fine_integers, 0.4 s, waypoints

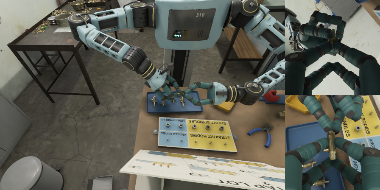R 420 -64 102, 16 71 -68, 99 -16 5, 5, tips 18 -11 130, 19 9 130, -19 5 130, -19 -5 129. L 437 -20 131, 3 -100 -3, 76 4 -65, 0, tips 19 7 131, 19 -8 131, -19 -5 130, -19 7 130. Base. Camera 845 -124 567, -67 -11 -74, -10 99 -6
42007,-6417,10163,-18992,-16474,-8728,463,1768,-1149,13042,1857,934,12996,-1857,460,12957,-1857,-501,12935,43714,-2010,13066,7616,17413,-16700,0,1851,669,13135,1857,-837,13089,-1857,-453,13033,-1857,657,13048,0,0,0

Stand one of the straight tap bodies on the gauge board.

42051,-6418,10148,-19009,-16460,-8732,0,1783,1078,11927,1857,-2469,10594,-1857,-2571,10685,-1857,2545,10645,43806,-1214,13312,7614,17417,-16715,0,1855,-449,12597,1857,635,12389,-1857,818,12335,-1857,-627,12431,-13,9,1
